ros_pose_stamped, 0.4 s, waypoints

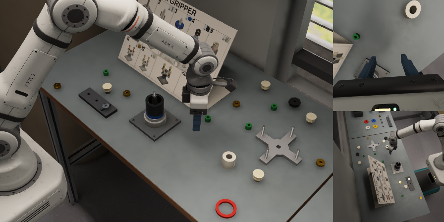R 531 -260 117, -1 1 -100, -75 -66 0, 58. Base. Camera -181 -833 1068, 50 49 -71, 70 -72 0
pose: {position: {x: 0.5315, y: -0.2601, z: 0.1167}, orientation: {x: -0.911, y: 0.412, z: 0.008, w: 0.004}}
gripper: {position: 0.0576}
base: {forward: 0.0000, left: 0.0000, turn_left: 0.000}

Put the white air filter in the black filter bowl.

pose: {position: {x: 0.5436, y: -0.3691, z: 0.0748}, orientation: {x: -0.941, y: 0.338, z: 0.004, w: 0.003}}
